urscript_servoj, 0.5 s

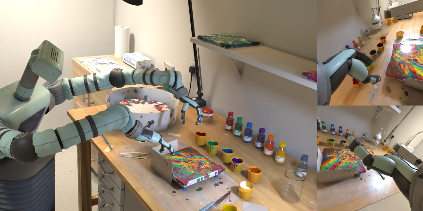R joints 119 62 -68 75 -110 69 -154, 758 -130 164, 5 39 -92, 99 8 9, 46, tips 97 25 46, 18 61 105, 3 105 102. L joints 123 56 -80 48 118 -67 55, 824 209 141, 6 -42 -91, -99 -15 1, 44, tips 13 -12 105, 18 -68 106, 4 -70 105. Torso joints 41. Camera 1035 -1252 799, -22 90 -37, 96 26 6
servoj([2.0801, 1.0799, -1.1852, 1.3037, -1.9285, 1.1957, -2.6804]) # right
rq_move(111) # right
set_thumb([0.097, 0.025, 0.046]) # right
set_index([0.018, 0.061, 0.105]) # right
set_middle([0.003, 0.105, 0.102]) # right
servoj([2.1522, 0.9799, -1.4019, 0.8443, 2.0676, -1.1611, 0.9642]) # left
rq_move(115) # left
set_thumb([0.013, -0.012, 0.105]) # left
set_index([0.018, -0.068, 0.106]) # left
set_middle([0.004, -0.070, 0.105]) # left
set_torso([0.041])

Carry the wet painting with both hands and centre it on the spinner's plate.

servoj([1.8879, 0.9452, -1.0645, 1.0344, -1.7543, 0.9500, -2.8769]) # right
set_thumb([0.097, 0.025, 0.044]) # right
servoj([2.0817, 0.8975, -1.4146, 0.7848, 2.0287, -1.0319, 0.9375]) # left
rq_move(105) # left
set_thumb([0.013, -0.009, 0.105]) # left
set_index([0.018, -0.069, 0.106]) # left
set_middle([0.004, -0.069, 0.105]) # left
